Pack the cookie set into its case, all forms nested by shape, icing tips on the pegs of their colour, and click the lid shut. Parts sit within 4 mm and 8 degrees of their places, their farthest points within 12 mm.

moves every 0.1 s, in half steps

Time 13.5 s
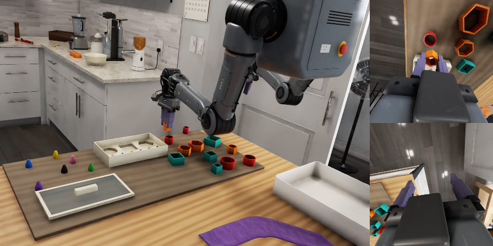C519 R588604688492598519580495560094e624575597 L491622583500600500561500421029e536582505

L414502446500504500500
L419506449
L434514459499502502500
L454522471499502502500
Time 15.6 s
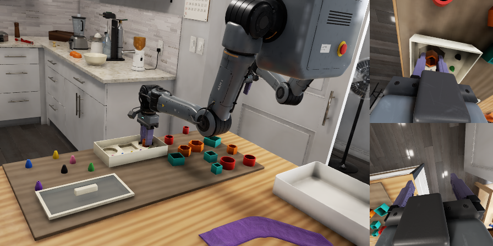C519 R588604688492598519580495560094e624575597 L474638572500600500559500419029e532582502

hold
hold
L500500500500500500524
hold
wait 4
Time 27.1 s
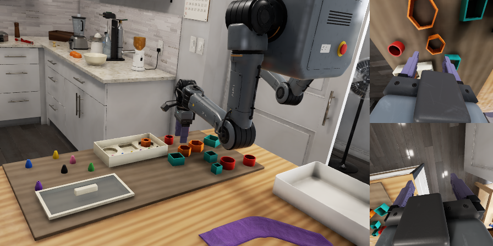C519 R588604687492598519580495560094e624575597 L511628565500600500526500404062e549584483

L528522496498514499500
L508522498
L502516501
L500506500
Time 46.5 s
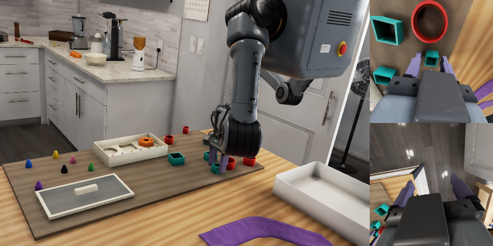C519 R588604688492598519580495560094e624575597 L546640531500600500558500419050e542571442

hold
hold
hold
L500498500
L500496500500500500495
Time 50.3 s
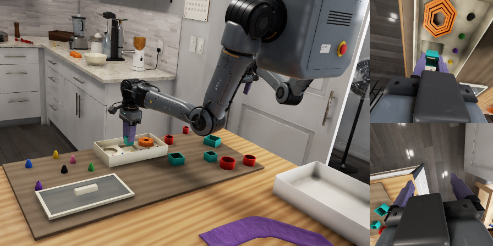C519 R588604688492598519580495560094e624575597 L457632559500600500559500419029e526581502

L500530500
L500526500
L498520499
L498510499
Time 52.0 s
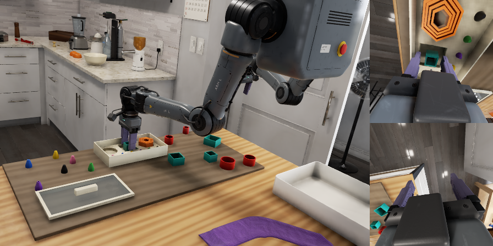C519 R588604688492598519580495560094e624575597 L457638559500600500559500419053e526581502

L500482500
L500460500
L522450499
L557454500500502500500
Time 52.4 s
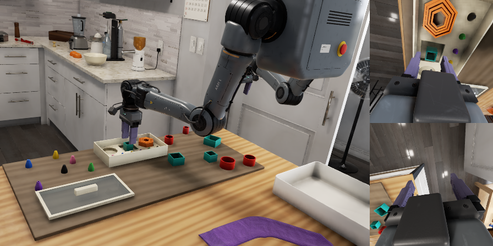C519 R588604688491598519580495560094e624575597 L458631559499600500559500419053e528582501

L586470498
L601486497
L604496496500502500500e551508449
L605500498e545504448
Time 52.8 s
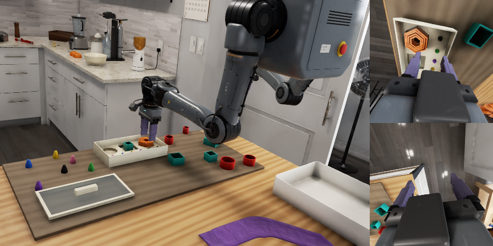C519 R588604688492598519580495560094e624575597 L479627559499600500558501418053e539584492

L604502496e539500449
L603502498499502497500e534498450
L603502498
L605500498
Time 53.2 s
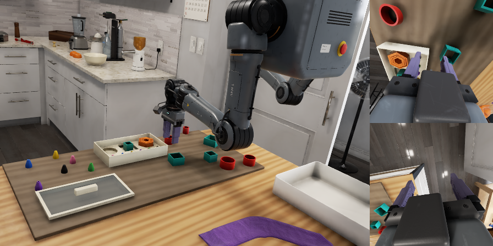C519 R588604688492598519580495560094e624575597 L502627558500600500557500418053e546584480

L605500498500502500500
L604500496
L603502498501502498500
L604504499501502498500
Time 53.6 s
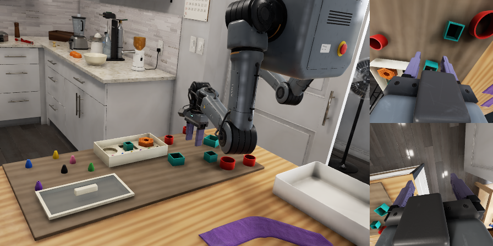C519 R588604688492598519580495560094e624575597 L525627557499600500556500417053e546582470

L593510499
L569520499
L542524500500502500500
L517522499
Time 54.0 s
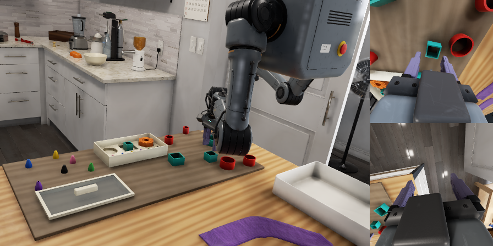C519 R588604688492598519580495560094e624575597 L541630557499600500555500416053e542581467

L503516499
hold
hold
L499500502
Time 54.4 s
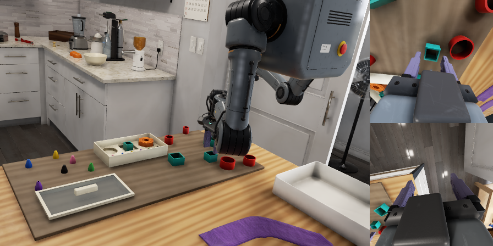C519 R588604688492598519580495560094e624575597 L542633557499600500555500416053e542581466

hold
L500510500
L503530499499500497500
L503538499
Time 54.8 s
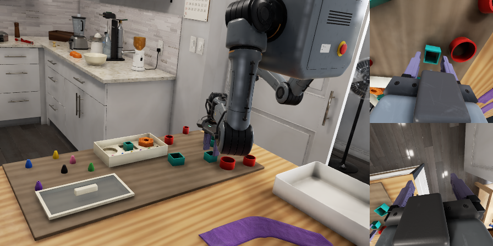C519 R588604688492598519580495560094e624575597 L542637557501600500555499416053e544581466

L503530499
L500516500
hold
L500502500
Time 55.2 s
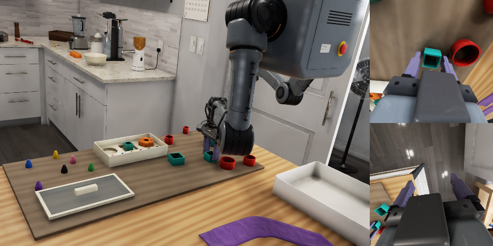C519 R588604688492598519580495560094e624575597 L542640557501600500555499416053e544581466

hold
hold
L500500500500500500482
hold
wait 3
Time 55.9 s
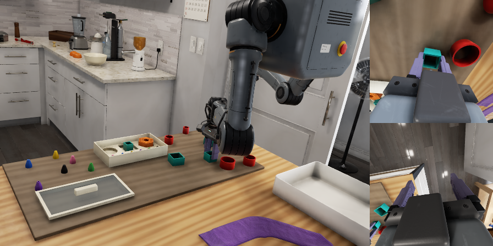C519 R588604688492598519580495560094e624575597 L542640557501600500555499416039e544581466

hold
L500498500
L500494500500500500495
L500476500
L500450500
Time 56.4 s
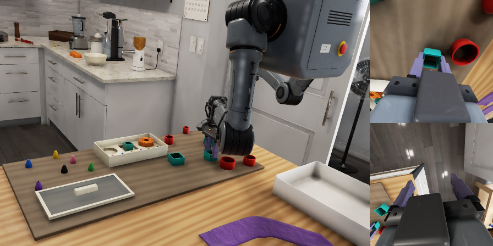C519 R588604688492598519580495560094e624575597 L542638557501600500555500416039e544581466

L483430501
L457426501500498500500
L430442503
L406470503
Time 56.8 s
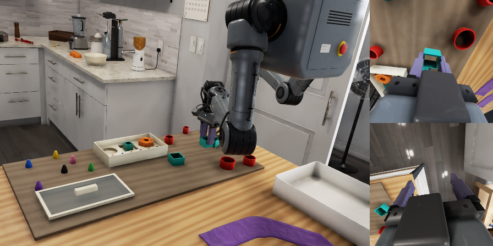C519 R588604688492598519580495560094e624575597 L533623557501600500555500417039e547582469

L395490502499498502500
L392498503
L392500503e488508542
L390500502501498503500e479506546
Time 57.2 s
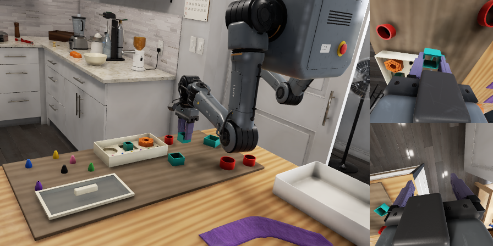C519 R588604688492598519580495560094e624575597 L510622558501600500556499417039e548583477

L389500504e474506550
L389500504500498500500e467504553
L392500503500498500500e458500552
L390498502e452496550
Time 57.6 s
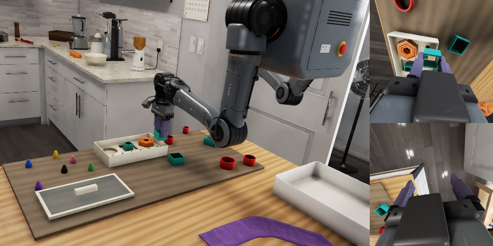C519 R588604688492598519580495560094e624575597 L486622558501600500558499418039e541584489

L389500504501498503500e448494550
L391502505
L405508502499498502500
L425518500
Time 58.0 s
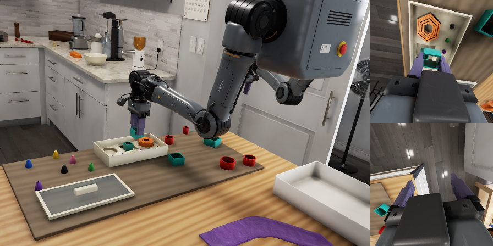C519 R588604688492598519580495560094e624575597 L463623559501600500559499419039e529582500

L452524501
L481522500
L497516501
L503512499
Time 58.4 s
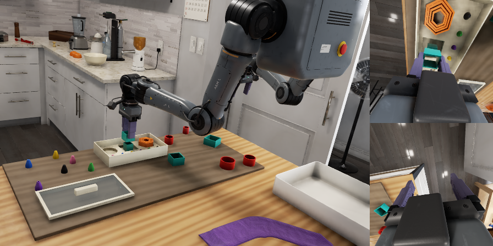C519 R588604688492598519580495560094e624575597 L456627559500600500559500419039e526581502

L500508500
hold
hold
hold
L502506501
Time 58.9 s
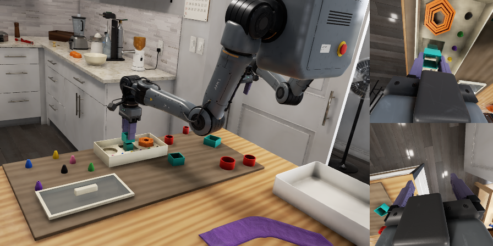C519 R588604688492598519580495560094e624575597 L456628559500600500559500419039e526581502

L504514500
L503520499
L500526500
L500530500
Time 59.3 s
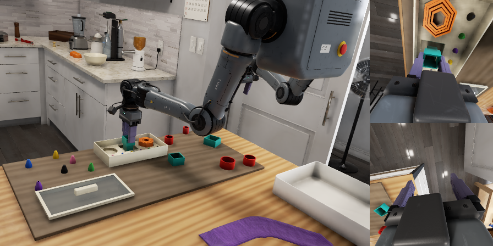C519 R588604688492598519580495560094e624575597 L457633559500600500559500419039e526581502

L502532501
L500526500
L500520500
hold
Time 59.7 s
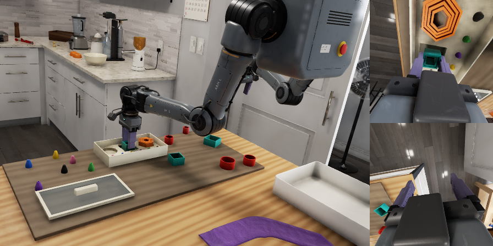C519 R588604688492598519580495560094e624575597 L457638559500600500559500419039e526581502

hold
hold
L500500500500498500523
hold
hold
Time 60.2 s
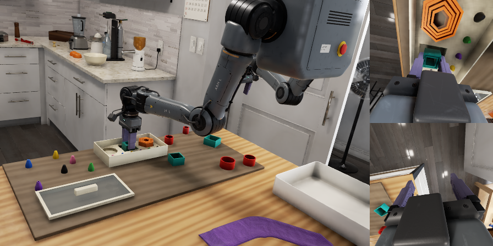C519 R588604688492598519580495560094e624575597 L457639559500600500559500420039e527581502

hold
hold
hold
hold
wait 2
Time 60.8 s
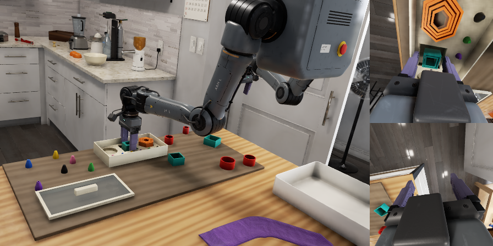C519 R588604688492598519580495560094e624575597 L457639559500600500559500420062e527581502

L500496500
L500482500
L500460500
L519448496500504500500
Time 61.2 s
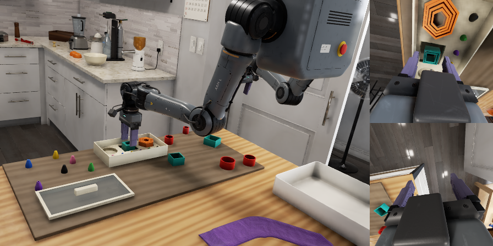C519 R588604688492598519580495560094e624575597 L457633559500600500559500419062e527581502

L554452485500508500500
L585468473500510500500
L600486468500510500500
L603498468500510500500
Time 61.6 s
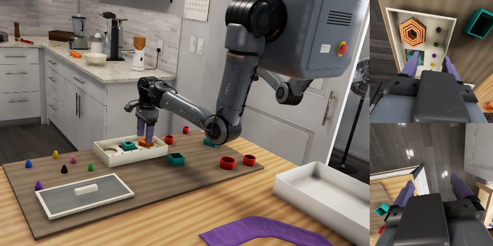C519 R588604688492598519580495560094e624575597 L476626554499600500553501415062e538584492

L605502469498510499500
L603502468498508499500e557494427
L603504468501508498500e552490424
L592510470501508498500e545486432
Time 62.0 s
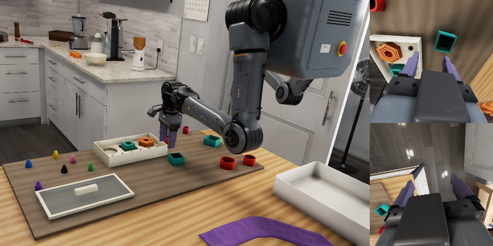C519 R588604688492598519580495560094e624575597 L499627546499600500547500412062e551583476

L570520478498508499500
L542524489500508500500
L518522495
L506516499
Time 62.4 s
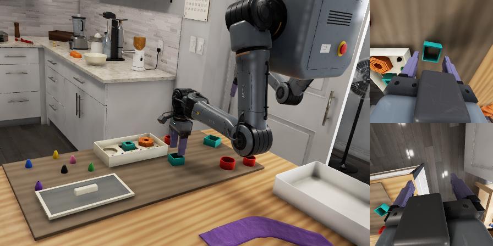C519 R588604688492598519580495560094e624575597 L507632544499600500543500410062e556581468

hold
hold
hold
L498522499
L498540499499498497500
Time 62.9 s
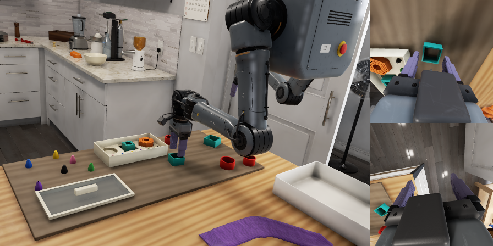C519 R588604688492598519580495560094e624575597 L506634544500600500543500410062e556581468

L501536498
L500522500500500500500
L498512499
hold
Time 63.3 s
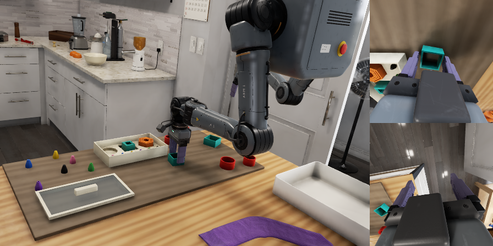C519 R588604688492598519580495560094e624575597 L507640544501600500544500410062e557581469

hold
hold
L500500500500500500483
hold
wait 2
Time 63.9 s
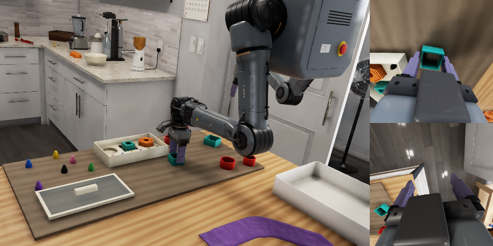C519 R588604688492598519580495560094e624575597 L506640544500600500544500410050e557581469

hold
hold
L500498500
L500496500500500500495
L500486500
